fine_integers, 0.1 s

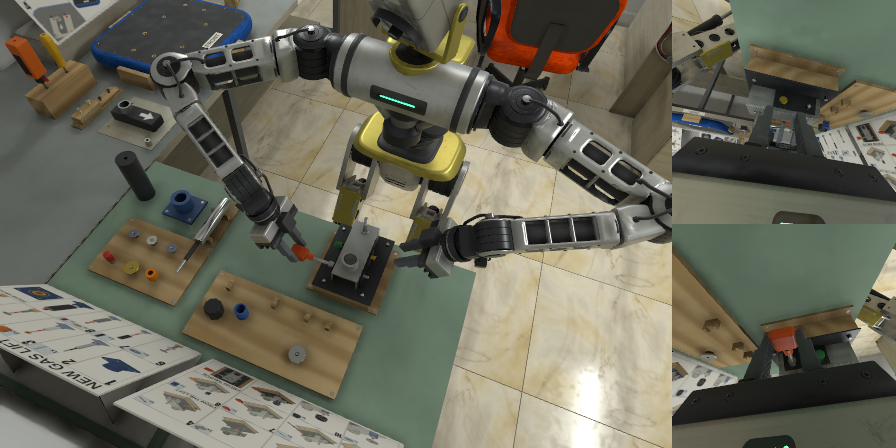R 364 -106 836, -3 49 -87, -100 -8 -1, 33. L 295 120 885, 5 -68 -74, 100 8 0, 30. Base. Camera 766 188 1665, -51 -24 -83, -45 89 1
36421,-10565,83610,-20149,18577,5207,3284,29468,11956,88531,17062,18469,-6678,3037,0,0,0

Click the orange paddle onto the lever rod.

36457,-10098,83663,-20222,18599,5169,2285,29501,11961,88512,17039,18483,-6690,3037,-2,2,1
